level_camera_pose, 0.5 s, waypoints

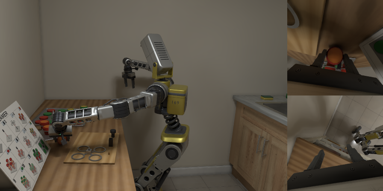R -97 426 2010, 13 98 12, 75 -2 -66, 72. L -417 570 1231, -16 76 62, -97 0 -25, 54. Base. Camera 607, 1 24 97, 100 -4 0
R476607753513598512575498434072 L396642558484576562403500475054 B500500500

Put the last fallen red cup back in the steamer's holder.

L393611566488588546401494485052
